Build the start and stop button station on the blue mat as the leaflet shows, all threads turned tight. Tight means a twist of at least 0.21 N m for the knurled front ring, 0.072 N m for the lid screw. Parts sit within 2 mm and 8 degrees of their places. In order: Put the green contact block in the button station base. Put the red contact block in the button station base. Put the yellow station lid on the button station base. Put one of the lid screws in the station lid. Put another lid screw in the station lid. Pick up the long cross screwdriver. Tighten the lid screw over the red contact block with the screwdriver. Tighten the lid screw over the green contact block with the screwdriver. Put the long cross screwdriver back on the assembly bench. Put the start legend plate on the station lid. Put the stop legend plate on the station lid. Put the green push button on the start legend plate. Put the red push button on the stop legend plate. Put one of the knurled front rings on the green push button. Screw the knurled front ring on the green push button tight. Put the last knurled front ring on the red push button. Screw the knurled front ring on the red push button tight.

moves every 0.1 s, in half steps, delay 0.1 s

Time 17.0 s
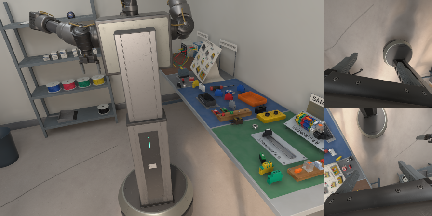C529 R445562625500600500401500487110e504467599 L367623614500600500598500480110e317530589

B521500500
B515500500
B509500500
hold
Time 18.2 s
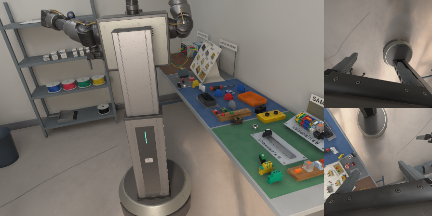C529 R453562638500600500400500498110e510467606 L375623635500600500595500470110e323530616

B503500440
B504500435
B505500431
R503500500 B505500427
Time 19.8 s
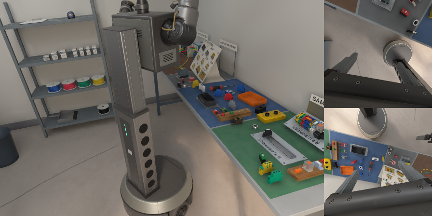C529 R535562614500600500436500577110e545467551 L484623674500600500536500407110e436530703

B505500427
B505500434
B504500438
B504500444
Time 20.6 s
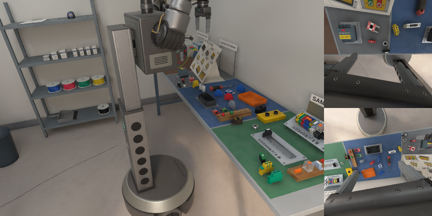C529 R557562586500600500467500594110e543467523 L530623660500600500500500400110e496529704

R500500503 L498500501 B501500478
B501500486
L496500501
hold
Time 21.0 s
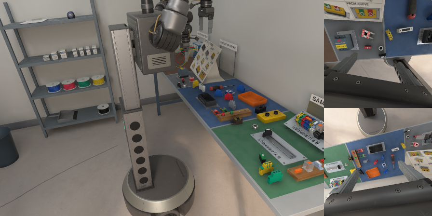C529 R560562581500600500474500597110e542467519 L538623656500600500493500400110e507530702

R498500501
hold
hold
hold
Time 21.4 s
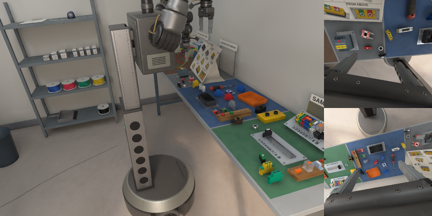C529 R560562581500600500474500597110e542467519 L538623656500600500493500400110e507530702

R515524459500516500460 L492526513500534500460
R526548421500530500460e551512445 L483552527500570500460
R534564395500540500460e573522424 L477570537500590500460
R534564395500540500460e565524427 L479568533500590500460
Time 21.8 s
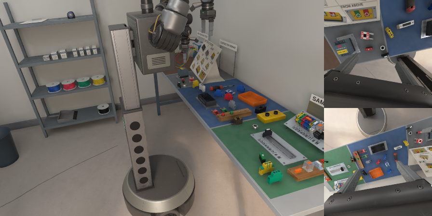C529 R562566574500600500484500599093e546468514 L536628659500600500471500404094e505534704

R533564393500540500460e566530424 L478568534502590499460
R529562394500540500460e565538420 L476566535502592499460
R524562395500538500471e561542418 L477566537502592499470e462554516
R523564393498540501500e560552413 L479568533500588500500
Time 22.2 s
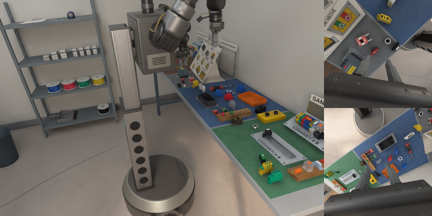C529 R568579553500600501511499599035e560474498 L532641666500600500421500438037e499543707

R523564393498540501500e563566406 L482568526500568500500
R525564392499540498500e559576399 L490562517500544500500
R525562392499538498500e550582396 L496538508500522500500
R522564392500540500500e541590390 L498516501
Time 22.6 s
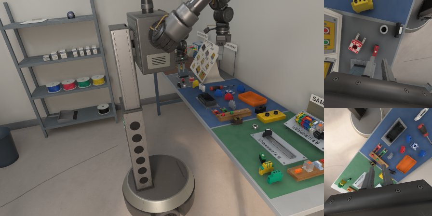C529 R573591532500600500537500593021e572486479 L528655671500600500402500481021e495552709

R520564393500540500500e528594387
R522562395499540498500e516598387
R522562395497538500500e499590391
R522562395498538501500e485590392
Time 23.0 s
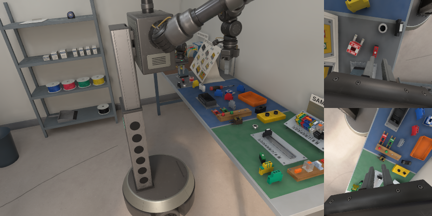C529 R578604511500600501561500579021e578505457 L528657671499600500401499485021e495553709

R523562396500540500500e472588394
R524562395499540498500
R522564392499540498500
R522562395499538498500
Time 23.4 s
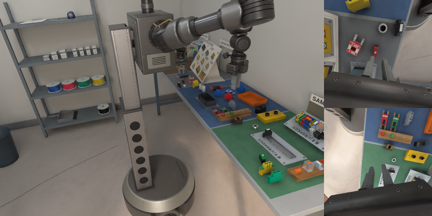C529 R582617490499600500580500560021e573523435 L528657671500600500401500485021e495553709

R522562395499540498500
R523562396499540498500
R524562395500540500500e441564444
R524562395500538500500e443564450
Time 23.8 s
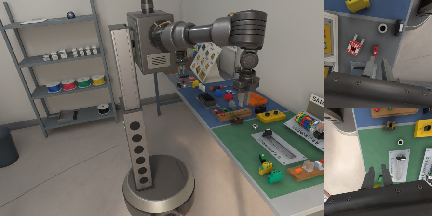C529 R586629469500600500593500536021e561535420 L528657671500600500401500485021e495553709

R523564393499538498500e447558459
R523562393499540498500e457542469
R523562396499540498500e468536477
R525560402499538498500e478528487
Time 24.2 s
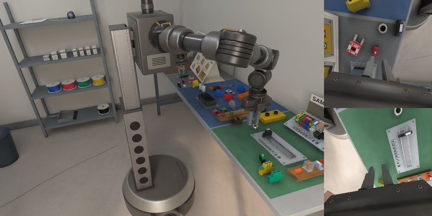C529 R591642448499600500600501510021e551547411 L528657671500600500401500485021e494553709

R520564423499530498500e491526494 Le499502498
R515562449499518498500
R508540477500508497500
hold
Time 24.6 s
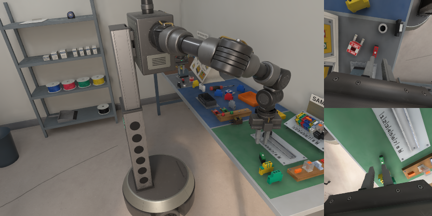C529 R594655432499600500599501489021e549552410 L528657671500600500401500485021e494553709

hold
R501498504500500500500
hold
hold
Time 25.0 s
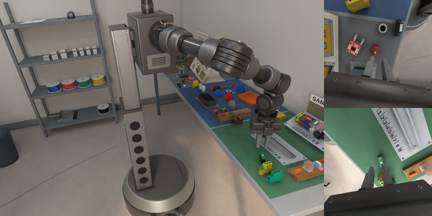C529 R594657431500600500599500487021e549552410 L528657671500600500401500485021e494553709

R511524494500496500500
R518546491500494500500
R514564492
R508566497
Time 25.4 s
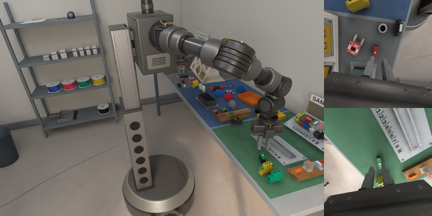C529 R596661430500600500599500489021e552554412 L528657671500600500401500485021e494553709

R502554499
R500536500
R498516501
hold
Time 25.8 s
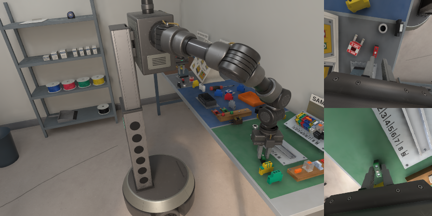C529 R597672430500600500599500490021e557558415 L528657671500600500401500485021e494553709

R500500500
hold
hold
R500498500500500500479
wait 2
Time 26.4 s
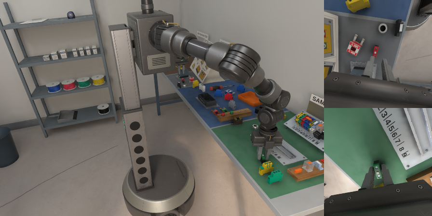C529 R597672430500600500599500490021e557558416 L528657671500600500401500485021e494553709

hold
hold
hold
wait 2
R500466500
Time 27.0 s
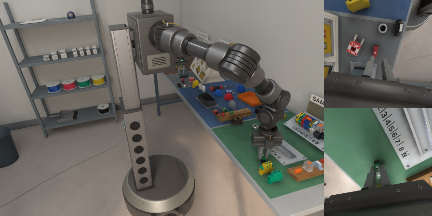C529 R597672430500600500599500490013e557558415 L528657671500600500401500485021e494553709

R500432500
R499410506
R494412515
R489428546500508500500
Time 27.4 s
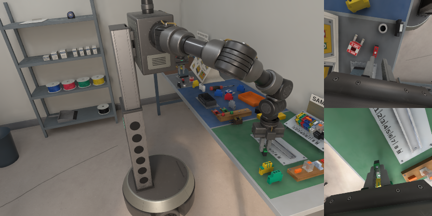C529 R597660430500600500599500490013e552554412 L528657671500600500401500485021e495553709

R481448579500518500500
R477472607498526501500e530488517
R474488619500528503500e547490530
R473498625501528502500e560494540
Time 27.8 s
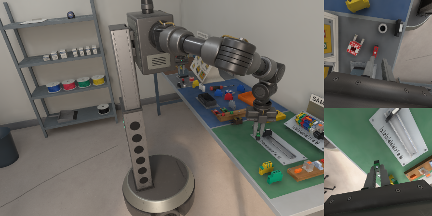C529 R593650446500600499597500477013e552551412 L528657671500600500401500485021e495553709

R472500623501528502500
R470500621500528500500
R469500623500528500500
R472500623502528499500
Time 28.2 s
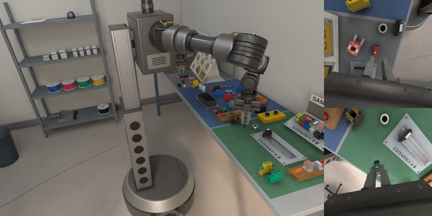C529 R588650470500600499591500459013e564551421 L528657671500600500401500485021e495553709

R472500623503528500500
R473500625501530502500e579506603
R472500623501530502500e576504616
R472500623500528500500
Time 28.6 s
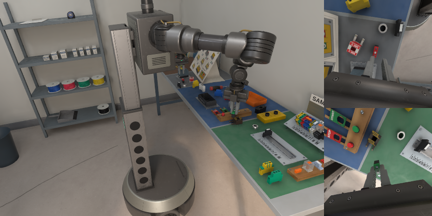C529 R582650495500600500582500442013e580553438 L528657671500600500401500485021e495553709

R470500621500528500500
R470498624500528500500
R470498621500528500500
R472500620500528500500e528510639
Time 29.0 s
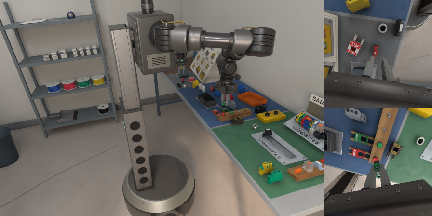C529 R576650519500600500570500428013e592555464 L528657671500600500401500485021e495553709

R473500622502528499500e518504639
R472500623502528499500e510484644
R470500621500528500500e501484639
R472498623500528500500e490494632
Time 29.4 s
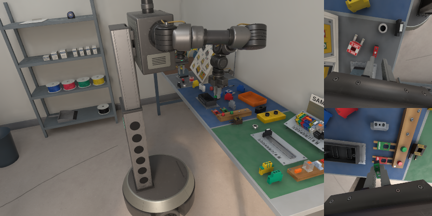C529 R571651543500600500555500416013e596555492 L528657671500600500401500485021e495553709

R472498623501528502500e480506621
R472500620502528499500
R472502617502528499500
R473516605500526500500
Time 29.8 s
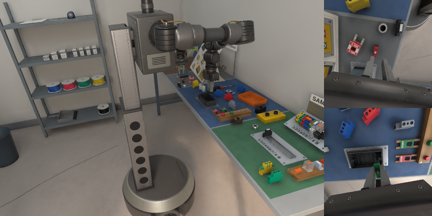C529 R565650568500600500538500407013e593555517 L528657672500600500401500485021e495553709

R480530587500520500500
R488546551502512499500
R497552522
R500538503
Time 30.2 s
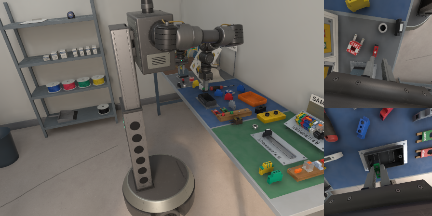C529 R562657583500600499526499403013e586561533 L528657672500600500401500485021e495553709

hold
hold
hold
hold
